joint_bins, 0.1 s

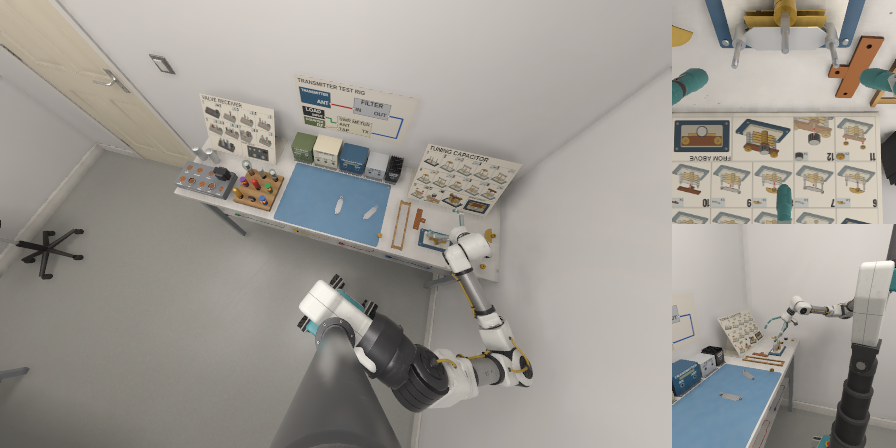R joints 43 50 -58 121 38 -72 -18, 624 -160 130, 54 20 -82, 7 96 29, 145, tips 0 -79 199, 68 40 199, -68 39 200. Torso joints 456. Base. Camera 23 25 1103, 28 23 -93, 61 -79 0

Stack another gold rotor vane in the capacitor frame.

128 130 129 128 130 129 126 209 128 129 128 127 127 128 128 128 128 128 128 128 128
